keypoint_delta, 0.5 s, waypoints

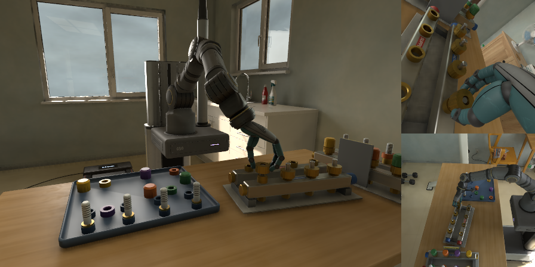R 154 201 556, 0 100 0, 97 0 -26, 29, tips 13 18 104, 20 59 105, 6 61 105. Base. Camera 307, 0 21 98, 100 0 0

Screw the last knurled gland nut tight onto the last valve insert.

R501516500515501504483501498t501513497i499495499m500491497 B500500500
